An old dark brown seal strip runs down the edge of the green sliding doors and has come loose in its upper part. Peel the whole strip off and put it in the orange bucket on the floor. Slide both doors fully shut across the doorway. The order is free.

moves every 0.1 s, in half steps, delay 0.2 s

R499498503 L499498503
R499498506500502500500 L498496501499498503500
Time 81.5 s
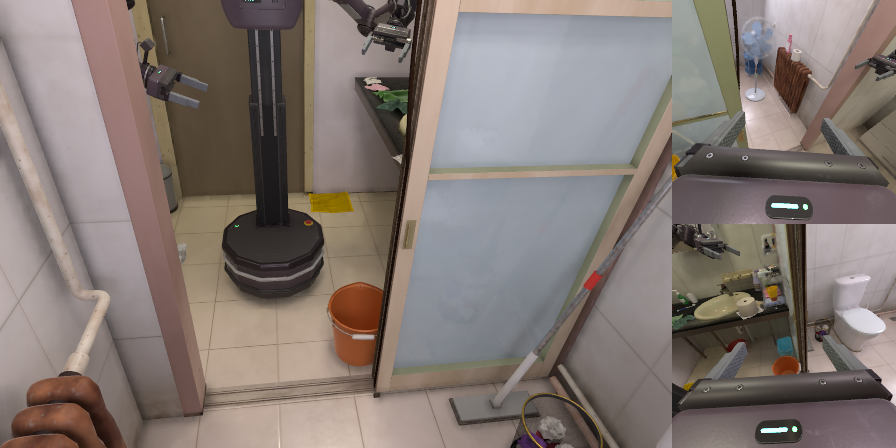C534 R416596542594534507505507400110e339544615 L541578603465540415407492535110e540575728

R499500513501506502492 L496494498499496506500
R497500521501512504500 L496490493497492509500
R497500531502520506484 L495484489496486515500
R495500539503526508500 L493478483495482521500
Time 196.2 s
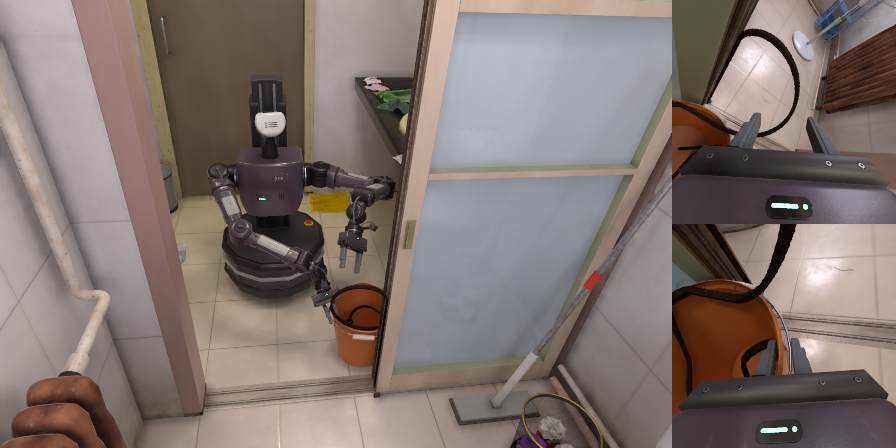C534 R515829557537570439409513460020e415761615 L524749545490558419428440465065e564730664

hold
hold
hold
hold
L499498496
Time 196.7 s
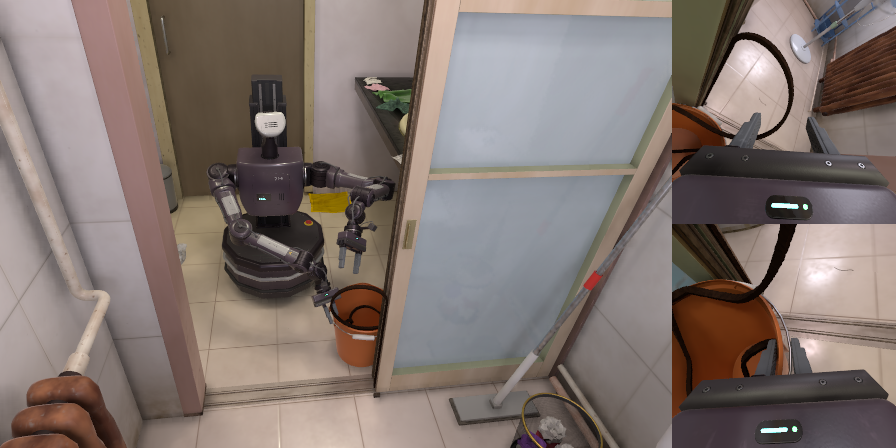C534 R515829557537570439409513460020e415761615 L524748544490557419429439466065e563730663

L498498487503500501495
L499498474504498502500
L501500463506498501491
L501504458506498501500
L499510455504498502500
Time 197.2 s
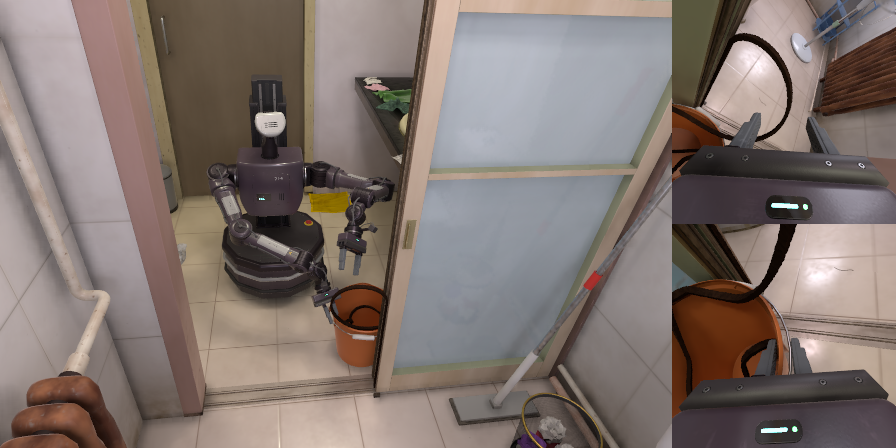C534 R515829557537570439409513460020e414761615 L524748539490559420429439464059e561729658

L498518458503498501500
L497522463
L496520469
L496518476
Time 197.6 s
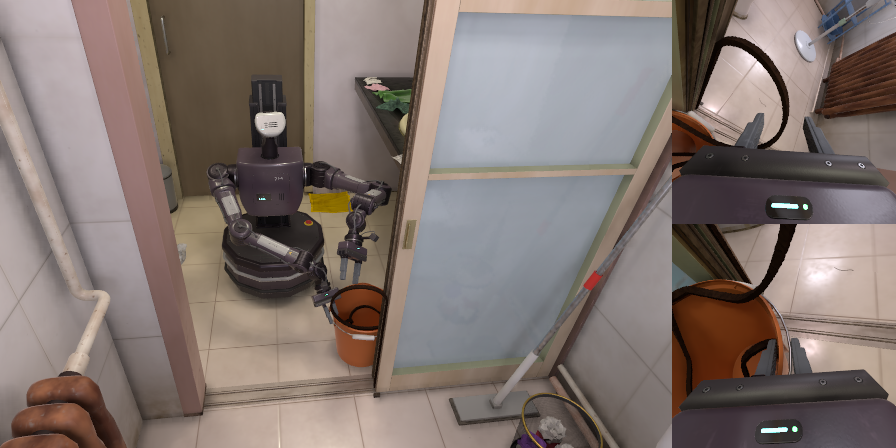C534 R515829557537570439409513460020e414761614 L524752530490562422430440461056e556730650

L496512483
L498506489
L497502495
hold
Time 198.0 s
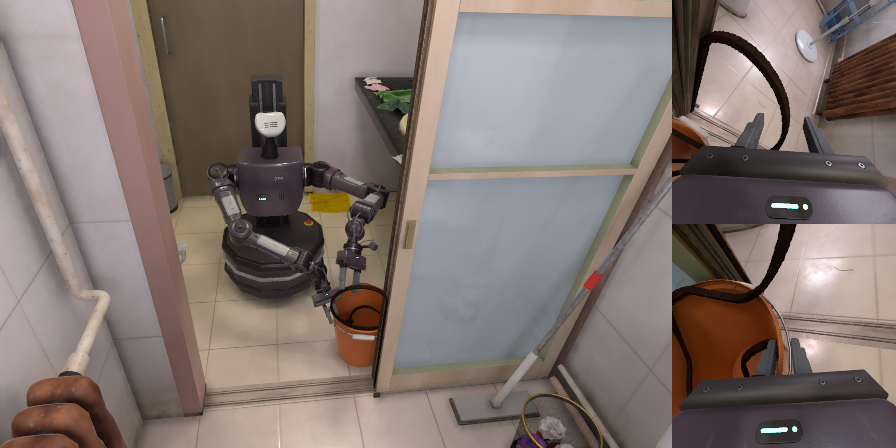C534 R515829557537570439409513460020e414761614 L524756525491562422430440461056e555731647

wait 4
L499496503
hold
hold
hold
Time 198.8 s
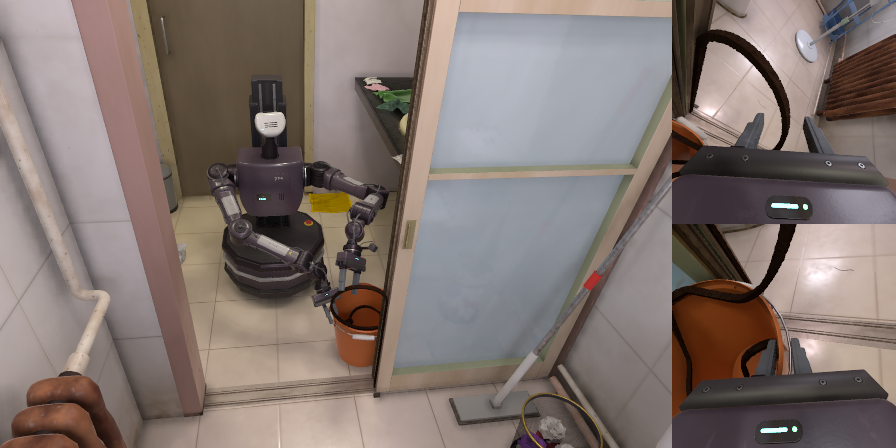C534 R515829557537570439409513460020e414761615 L524756524491562422430440461056e555731647

L498498501500500500460
L498498501500500500460
L498498501500500500460
hold
L498498501500500500460
L498498501500500500461
hold
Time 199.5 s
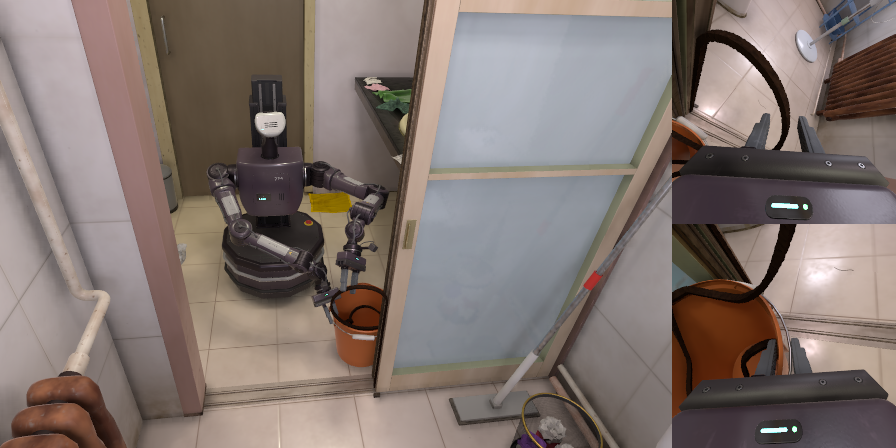C534 R515829557537570439409513460020e414761615 L524756524490562422431440461025e555731647

hold
hold
hold
hold
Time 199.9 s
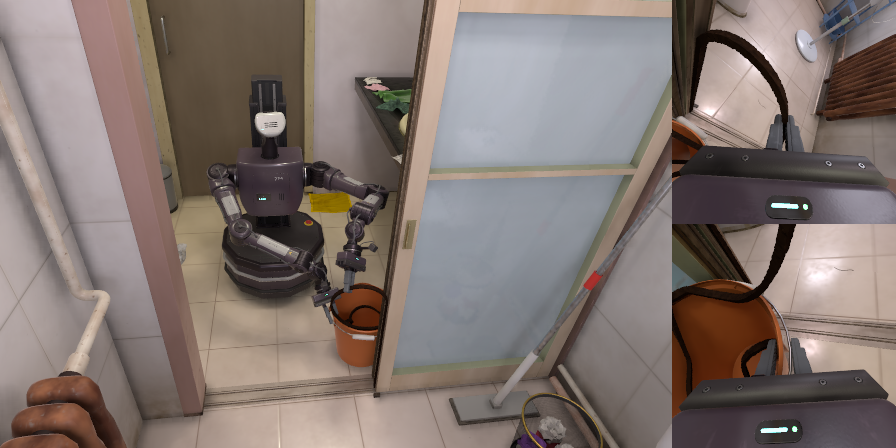C534 R515829557537570439409513460020e414761615 L524756524490562422431440461004e555731647

hold
L504500509501500497500
L509504520502500496500
L519510535503500493500
L526516550503500491500
L535520563507500488500
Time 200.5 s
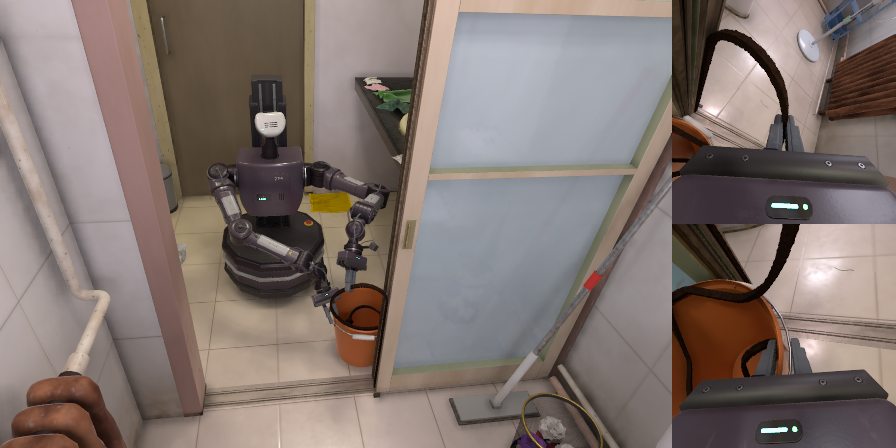C534 R515829557537570439409513460020e414761615 L526757528492563423429442460004e557731650

L541522571508500487500
L542524573508500487500e526496557
L542526573508500487500e523492559
L540528570509500489500
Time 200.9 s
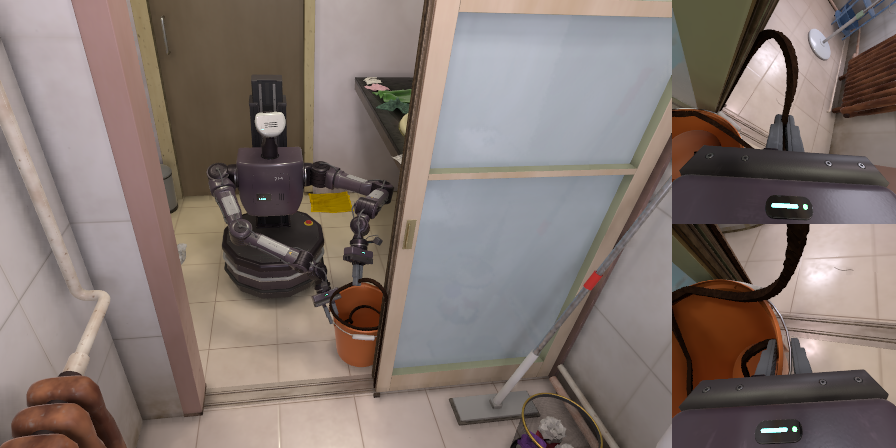C534 R515829557537571439409514460020e414761615 L535763543498567426424451458004e563731662

L536534567511500488500
L531544561512500489500
L527554554514498493500
L524562549518498495500
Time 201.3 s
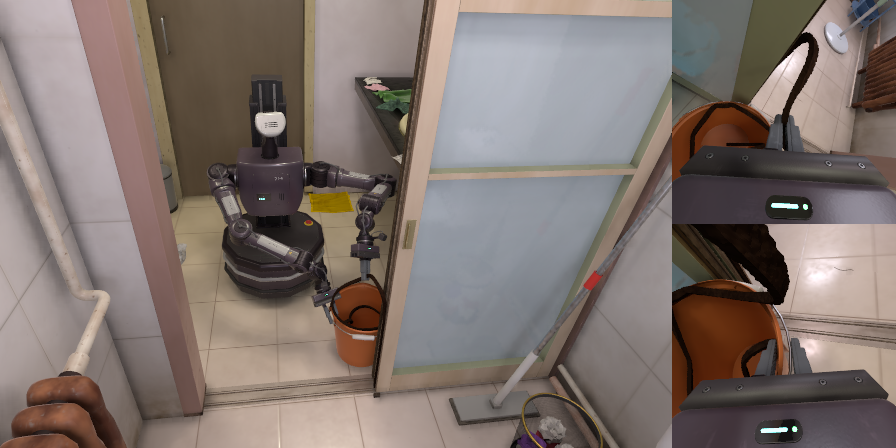C534 R515829557537571439409513460020e415761615 L543771558504572431420460454004e567731674

L520568547520498494500
L519568545518498495500
L518570544519498497500
L519568543521496495500
